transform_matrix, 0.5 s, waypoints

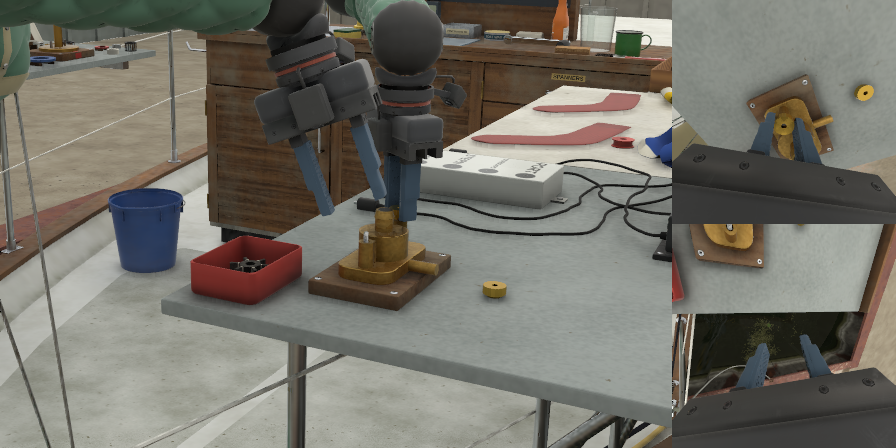R 775 -212 163, 36 0 -93, 92 16 36, 44. L 758 40 80, 0 0 -100, 71 -71 0, 26. Camera 1072 -1118 424, -31 90 -29, 94 33 2
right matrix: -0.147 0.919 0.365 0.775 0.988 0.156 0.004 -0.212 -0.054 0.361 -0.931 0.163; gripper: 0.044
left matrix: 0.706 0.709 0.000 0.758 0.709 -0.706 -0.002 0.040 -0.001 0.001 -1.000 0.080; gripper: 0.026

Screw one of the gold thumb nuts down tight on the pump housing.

left matrix: 0.944 -0.331 -0.002 0.758 -0.331 -0.944 -0.002 0.040 -0.001 0.002 -1.000 0.080; gripper: 0.016
